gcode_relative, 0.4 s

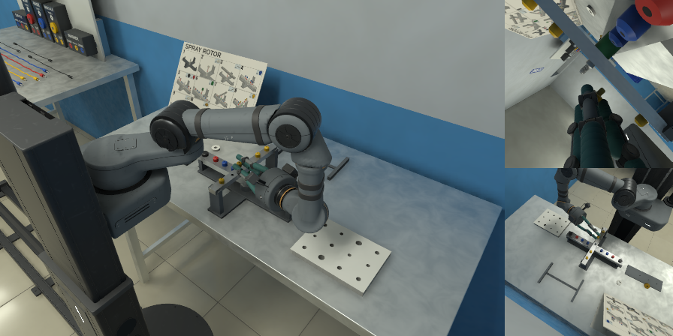R 362 -124 137, 26 96 -9, -3 -9 -100, 18. Base. Camera -274 -706 777, 61 51 -61, 64 -77 -1

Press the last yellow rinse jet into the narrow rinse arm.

G91 G1 X-6.1 Y1.8 Z-0.7 A0.0 B0.0 C0.0 S8.0
